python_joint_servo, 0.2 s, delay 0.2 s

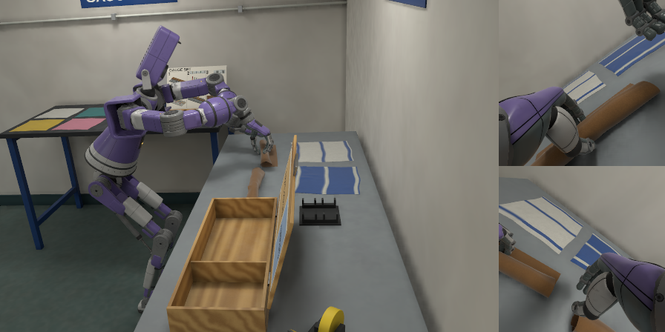R joints 125 42 -89 85 -109 72 -136, 642 -195 962, -11 0 -99, 99 1 -11, 22, tips 15 28 124, 21 65 126, 4 65 126, -13 66 121. L joints 130 16 -116 92 41 -62 99, 642 -5 888, 25 0 -97, -97 -1 -25, 32, tips 18 -20 125, 21 -68 126, 4 -67 125, -13 -65 122. Torso joints 363. Base. Camera 844 -2065 1628, -13 92 -37, 99 11 -6
right.servo_j([2.184, 0.741, -1.545, 1.475, -1.897, 1.251, -2.368])
right.gripper.move(0.022)
right.move_thumb(0.015, 0.028, 0.124)
right.move_index(0.021, 0.065, 0.126)
right.move_middle(0.004, 0.065, 0.126)
right.move_ring(-0.013, 0.066, 0.121)
left.servo_j([2.275, 0.277, -2.029, 1.606, 0.717, -1.090, 1.734])
left.gripper.move(0.032)
left.move_thumb(0.018, -0.020, 0.125)
left.move_index(0.021, -0.068, 0.126)
left.move_middle(0.004, -0.067, 0.125)
left.move_ring(-0.013, -0.065, 0.122)
torso.move(0.363)
base.move(0.000, 0.000, 0.000)

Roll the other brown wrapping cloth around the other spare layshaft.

right.servo_j([2.186, 0.741, -1.545, 1.476, -1.896, 1.253, -2.368])
right.move_index(0.021, 0.066, 0.126)
right.move_middle(0.004, 0.066, 0.125)
right.move_ring(-0.012, 0.066, 0.122)
left.servo_j([2.317, 0.276, -2.012, 1.590, 0.962, -1.072, 1.597])
left.gripper.move(0.017)
left.move_thumb(0.019, -0.057, 0.113)
left.move_index(0.020, -0.047, 0.119)
left.move_middle(0.004, -0.057, 0.121)
left.move_ring(-0.012, -0.060, 0.120)
